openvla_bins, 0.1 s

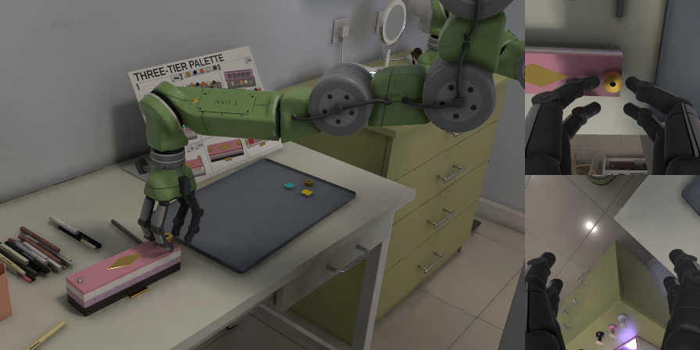R 410 -163 1507, -7 90 44, -100 -5 -4, 126, tips 18 -74 147, 18 74 147, -18 74 147, -18 -74 147. L -170 117 1150, -2 92 40, 67 -28 68, 29, tips 18 22 147, 18 -23 147, -18 -22 147, -18 22 146. Base. Camera 695, 6 -90 -44

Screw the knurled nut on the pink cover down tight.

128 128 128 128 128 128 255 128 128 128 128 128 128 128 128 128 128 128 128 128 128 128 128 127 127 58 128 128 128 128 128 128 128 128 128 128 128 128 128 128 128
